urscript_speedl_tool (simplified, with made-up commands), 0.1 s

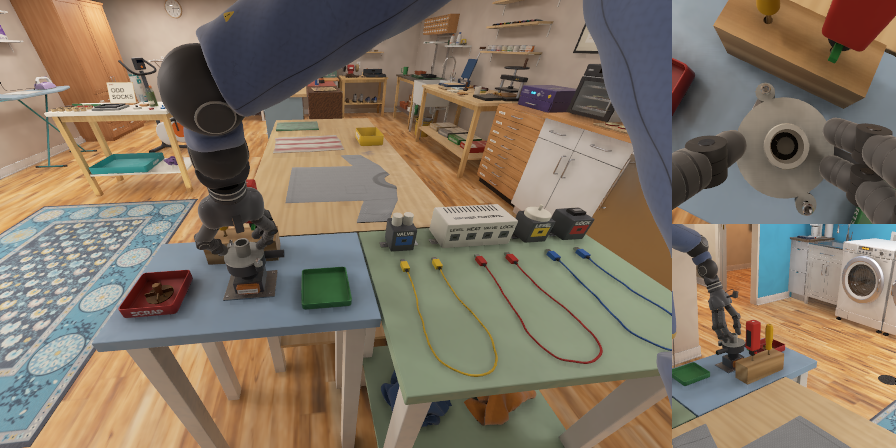R -211 363 467, -18 91 38, 88 -2 47, 56, tips 0 -40 176, 15 38 178, -15 39 178. Base. Camera 500, 0 56 83, 100 0 0

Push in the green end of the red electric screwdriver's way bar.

speedl(in_tool([0.083, 0.019, -0.154, 0.09, 0.00, -0.20]), a=5)
rq_move(142)
set_thumb([0.000, 0.000, 0.000])
set_index([0.000, 0.000, 0.000])
set_middle([0.000, 0.000, 0.000])
set_base([0.000, 0.000, 0.00])
